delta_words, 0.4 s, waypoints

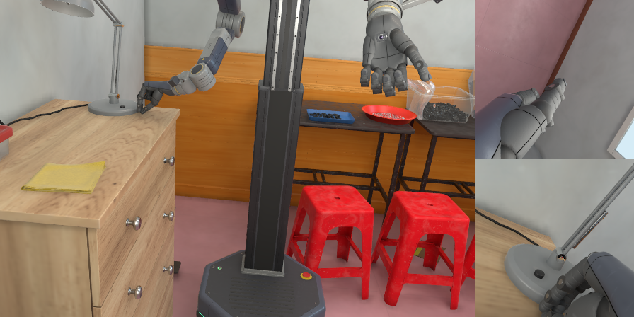R -290 404 1434, -49 87 1, -79 -46 41, 0, tips 16 41 124, 24 50 125, 6 49 125, -10 41 61, -21 40 55. L 256 94 749, -40 -2 -92, -26 -96 14, 0, tips 65 -96 79, 23 -80 105, 5 -84 111, -13 -78 106, -32 -69 91. Camera 1371, 2 36 93, 100 -6 0

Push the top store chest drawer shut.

R left 17 away 16 tipaway 0t501503499i499498499m500499499r500500500l500500500 L right 2t500500500i500500500m500500500r500501500l500500500
